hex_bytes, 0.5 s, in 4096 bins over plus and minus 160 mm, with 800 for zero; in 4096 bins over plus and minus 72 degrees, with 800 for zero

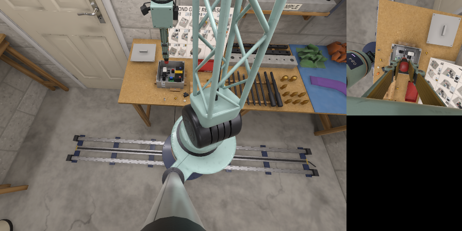R -41 506 572, 0 100 0, 2 0 100, 28. Base. Head -45 69. Camera 1557, 0 93 36, 100 0 0

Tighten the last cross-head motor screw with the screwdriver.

8027FE7FC8077FE32BFFF800800800800800
